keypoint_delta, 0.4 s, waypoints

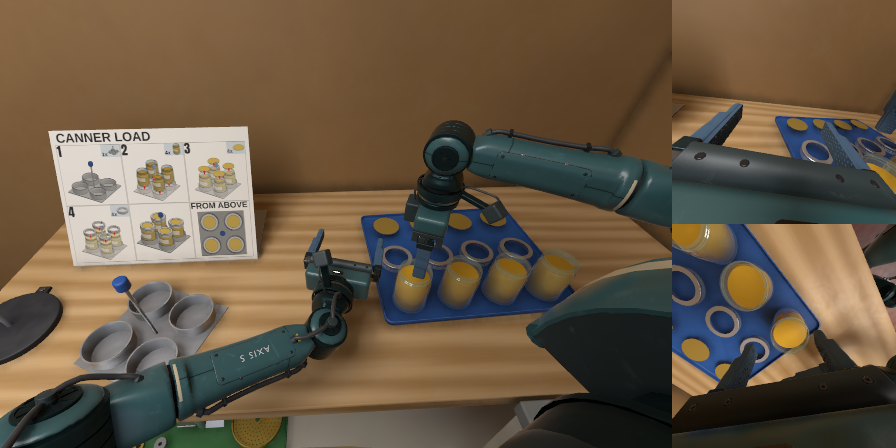R 160 406 393, 1 100 -1, -38 0 -93, 80. L 28 428 451, 23 0 97, 97 0 -23, 110. Base. Head -27 40. Camera 541, 0 65 76, 100 0 0

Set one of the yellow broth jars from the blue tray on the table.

R492542493499500501499500501 L500500500 B500500500 E501500
